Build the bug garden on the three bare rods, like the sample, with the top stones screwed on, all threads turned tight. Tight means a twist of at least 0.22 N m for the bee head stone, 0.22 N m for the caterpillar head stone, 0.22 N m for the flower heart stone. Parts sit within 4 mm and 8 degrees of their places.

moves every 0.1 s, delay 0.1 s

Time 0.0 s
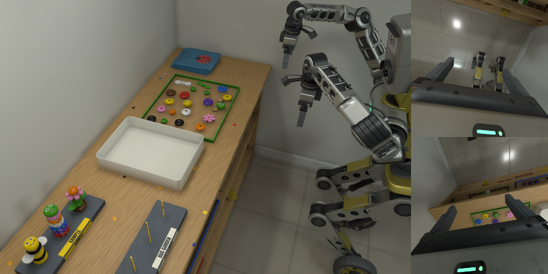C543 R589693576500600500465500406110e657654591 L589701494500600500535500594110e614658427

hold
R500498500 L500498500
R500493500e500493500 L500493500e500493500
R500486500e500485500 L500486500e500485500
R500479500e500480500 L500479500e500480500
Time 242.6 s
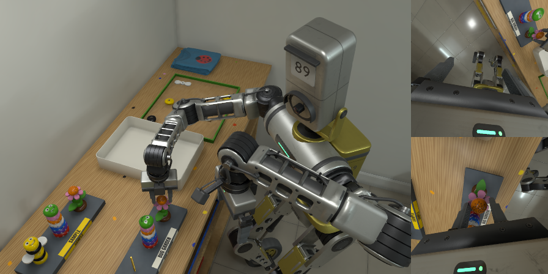C543 R465736425500600500600500509043e483696493 L515668363500600500468500595110e576626328

R499501500500498500500
R499501500500492500500
R500501500500484500500
R500500500500475500500
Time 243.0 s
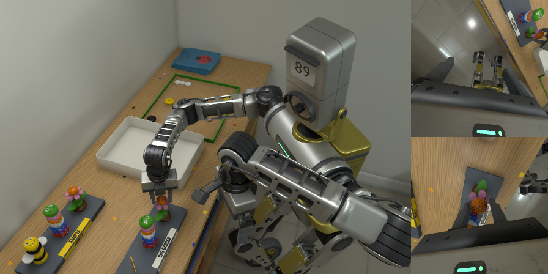C543 R464736425500600500598500518043e483696493 L515668363500600500468500595110e576626327

R500500500500467500500
R500500500500459500500
R500500500500452500500
R500500500500449500500
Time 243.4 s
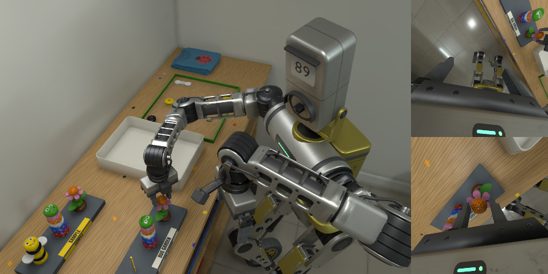C543 R464736425500600500575500566043e483695494 L515668363500600500468500595110e576626327

R500500500500449500500
R500500500500449500500
R500500500500449500500
R500500500500449500500
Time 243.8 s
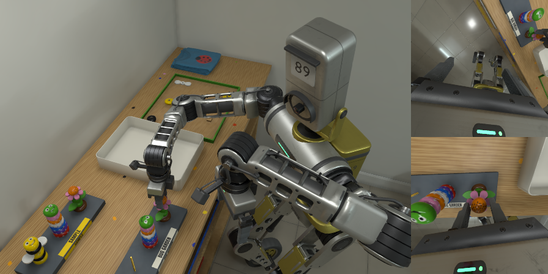C543 R464736425500600500507500600043e483692494 L515668363500600500468500595110e576626327

R500500500500449500500
R500500500500449500500
R500500500500449500500
R500500500500449500500
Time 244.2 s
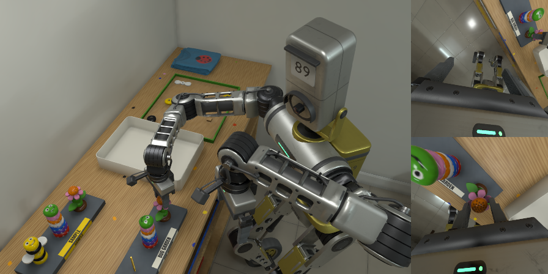C543 R464736425500600500435500576043e483691495 L515668363500600500468500595110e576626327

R500500500500449500500
R500500500500449500500
R500500500500449500500
R500500500500449500500
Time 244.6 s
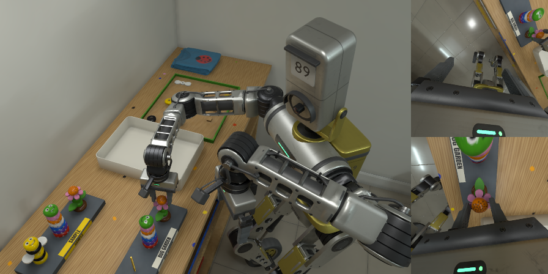C543 R464736425500600500400500510043e482689495 L515668363500600500468500595110e576626327

R500500500500449500500
R500500500500449500500
R500500500500449500500
R500500500500449500500
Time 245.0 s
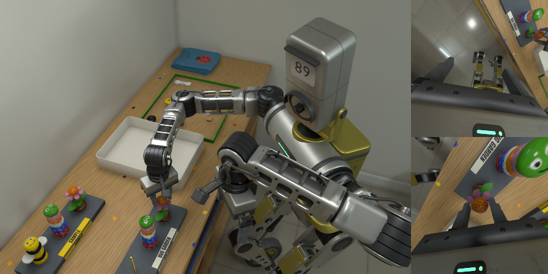C543 R464736425500600500422500437043e482688495 L515668363500600500468500595110e576626327

R500500500500449500500
R500500500500449500500
R500500500500449500500
R500500500500449500500
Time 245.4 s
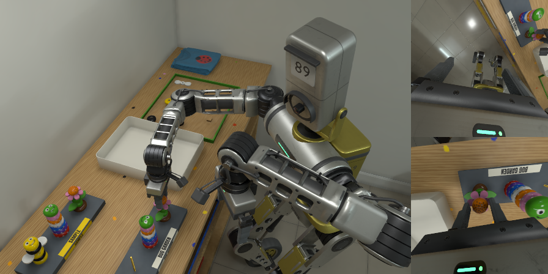C543 R464736425500600500488500401043e482687495 L515668363500600500468500595110e576626327

R500500500500449500500
R500499500500449500500
R500499500500451500500
R500500500500456500500
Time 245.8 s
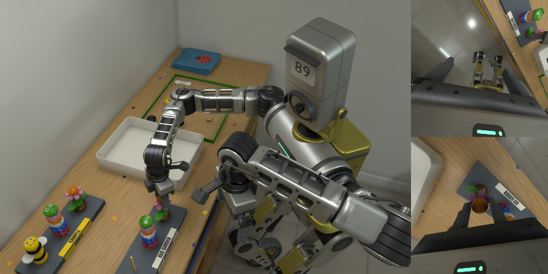C543 R464736425500600500560500420043e482686495 L515668363500600500468500595110e576626327

R500501500500464500500
R500500500500479500500
R500500500500492500500
hold
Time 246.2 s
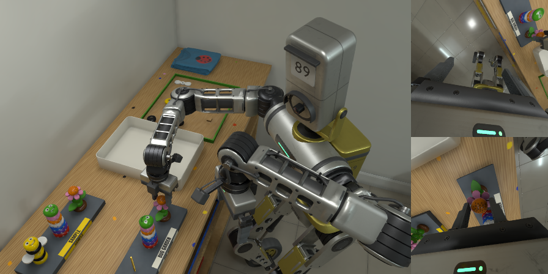C543 R464736425500600500588500453043e482685495 L515668363500600500468500595110e576626327

R500500500500501500492
hold
hold
R500500500500500500492
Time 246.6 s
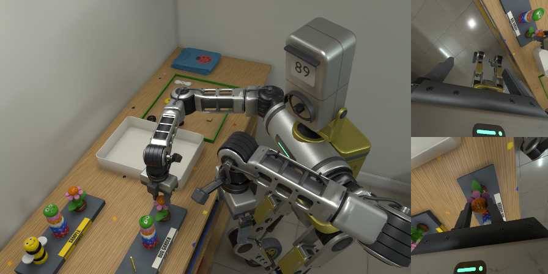C543 R464736425500600500588500453035e482685495 L515668363500600500468500595110e576626328

hold
R500500500500500500492
R500500500500502500500
R500500500500515500500
R500500500500530500500
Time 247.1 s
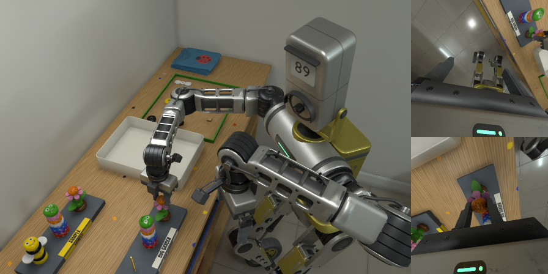C543 R464736425500600500588500452034e482685495 L515668363500600500468500595110e576626327

R500500500500542500500
R500500500500549500500
R500500500500552500500
R500500500500552500500
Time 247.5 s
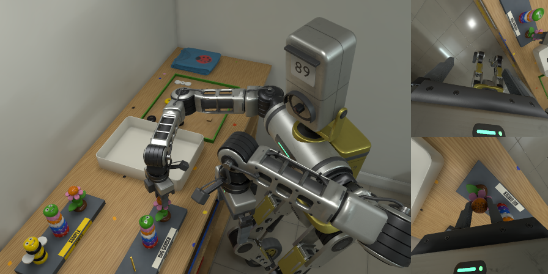C543 R464736425500600500547500412034e482686495 L515668363500600500468500595110e576626327

R500500501500552500500
R500500501500553500500
R500500501500553500500
R500500501500553500500
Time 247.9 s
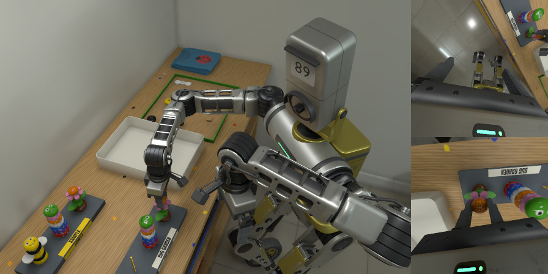C543 R465736425500600500470500405034e482687495 L515668363500600500468500595110e576626327

R500500501500552499500
R500500501500552499500
R500500502500553500500
R500500502501553500500
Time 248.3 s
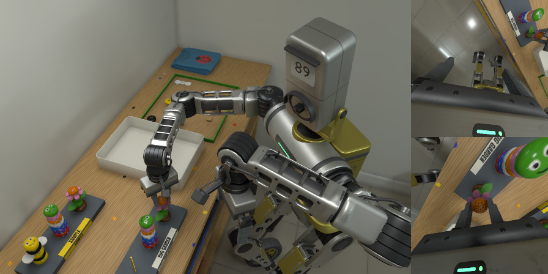C543 R464736425500600499411500454034e482688495 L515668363500600500468500595110e576626327

R500500502501553500500
R500500502500552500500
R500500502500552499500
R501500502500553499500
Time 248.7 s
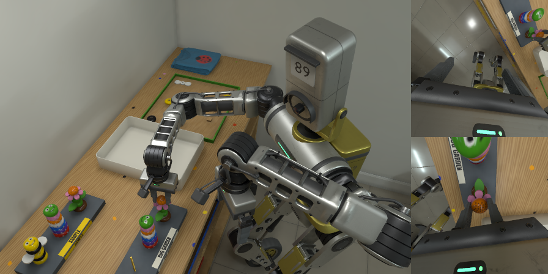C543 R464736425499600500405500531034e482690495 L515668363500600500468500595110e576626327

R501500502500553499500e500500501
R501500502500552499500
R501500502500552499500
R501500502500553499500
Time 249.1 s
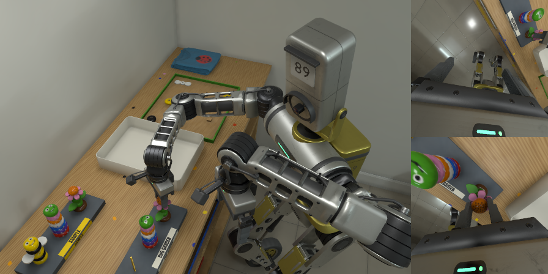C543 R464736425499600500455500589034e482691494 L515668363500600500468500595110e576626328

R501500502500553499500
R502500501500552499500
R502500501500552499500
R502500501499552500500
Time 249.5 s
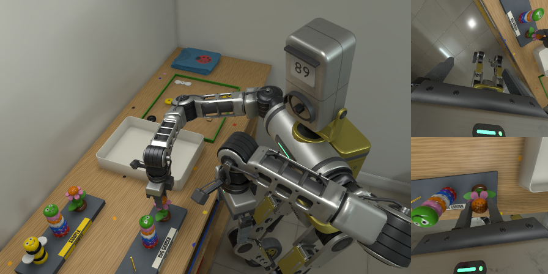C543 R464736425500600500532500595034e483692494 L515668363500600500468500595110e576626328

R501500501500553500500
R501499501500552500500
R501499501500546500500
R501499500500537500500
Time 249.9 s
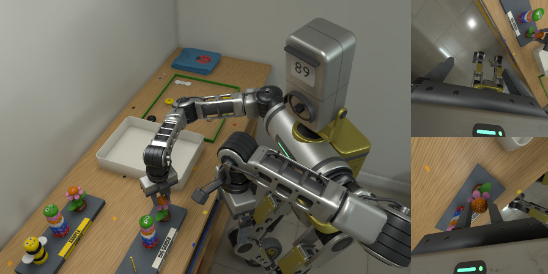C543 R464736425500600500590500543034e483695494 L515668363500600500468500595110e576626328

R501499500500521500500
R501499500500507500500
hold
hold
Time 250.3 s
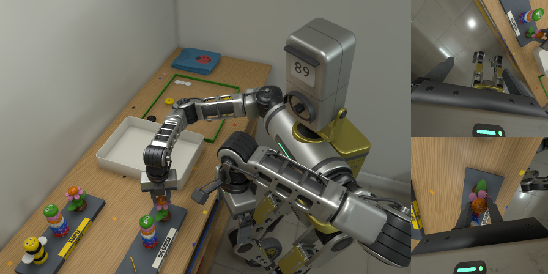C543 R464736425500600500600500510034e483696493 L515668363500600500468500595110e576626328

R501499500500500500510
R501499500500500500509
hold
hold
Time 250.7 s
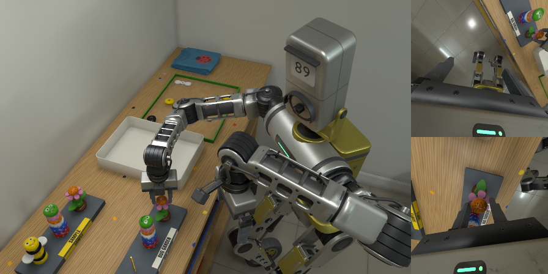C543 R465736425500600500600500509043e483696493 L515668363500600500468500595110e576626328

R500501500500495500500
R500501500500488500500
R500501500500479500500
R500500500500471500500
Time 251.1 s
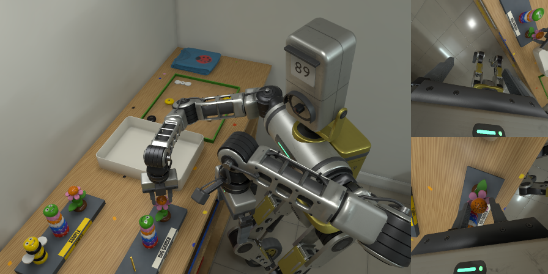C543 R464736425500600500598500522043e483695493 L515668363500600500468500595110e576626328

R500500501500463500500
R500500500500455500500
R500500500500451500500
R500500500500449500500
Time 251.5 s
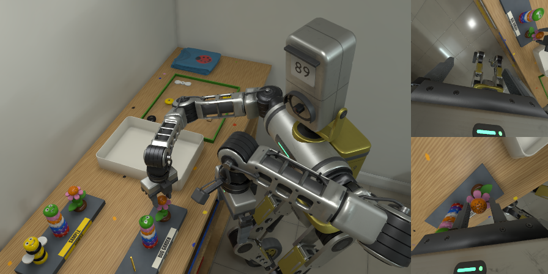C543 R465736425500600500568500573043e483694494 L515668363500600500468500595110e576626328

R500500500500449500500
R500500500500449500500
R499500500500449500500
R499500500500449500500
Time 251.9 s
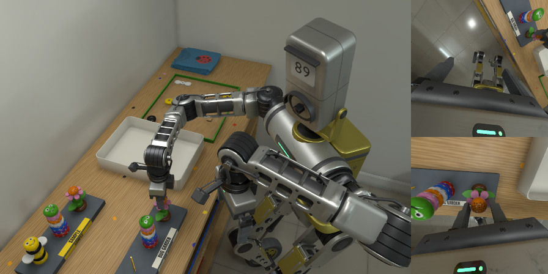C543 R465737425500600500498500600043e483692494 L515668363500600500468500595110e576626328

R500500500500449500500
R501500500500449500500
R500500500500449500500
R499500500500449500500
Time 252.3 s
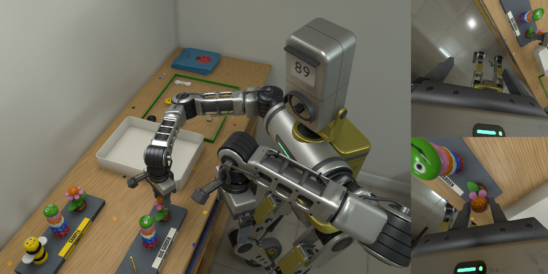C543 R465737425500600500429500570043e482690495 L515668363500600500468500595110e576626328

R500500500500449500500
R500500500500449500500
R500500500500449500500
R500500500500449500500
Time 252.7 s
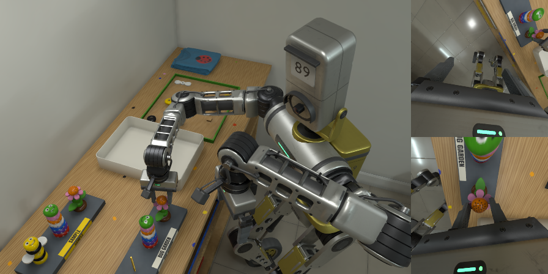C543 R464737425500600500400500500043e482689495 L515668363500600500468500595110e576626328

R500500500500449500500
R500500500500449500500
R500500500500449500500
R500500500500449500500
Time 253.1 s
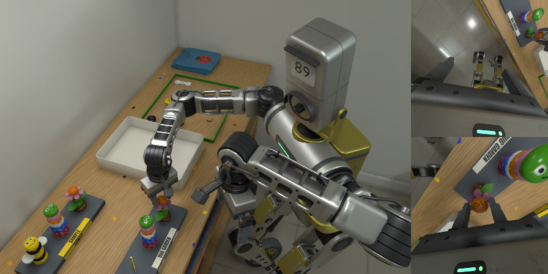C543 R464737425500600500428500430043e482687495 L515668363500600500468500595110e576626328

R500500500500449500500
R500500500500449500500
R500500500500449500500
R500499500500449500500
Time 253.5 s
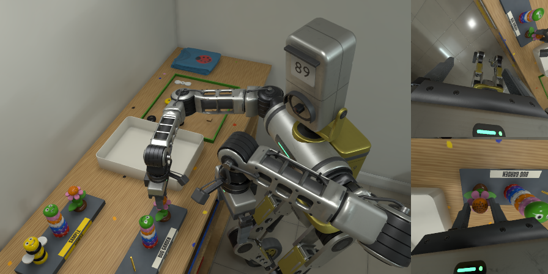C543 R464737425500600500497500400043e482686495 L515668363500600500468500595110e576626328

R500499500500449500500
R500500500500449500500
R500501500500453500500
R500500500500459500500
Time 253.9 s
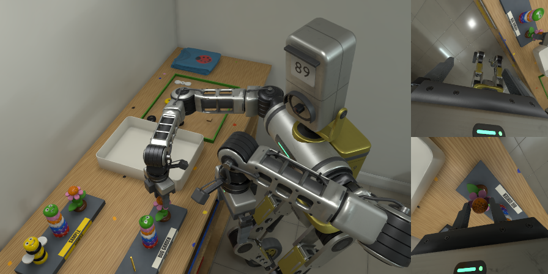C543 R464736425500600500567500426043e482685495 L515668363500600500468500595110e576626328

R500500500500471500500
R500500500500486500500
hold
hold
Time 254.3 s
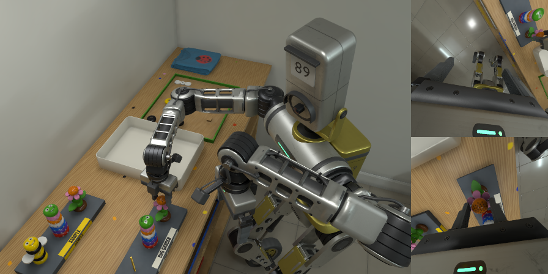C543 R464736425500600500589499454043e482685495 L515668363500600500468500595110e576626328

R500500500500501500492
hold
R500500500500500500492
hold
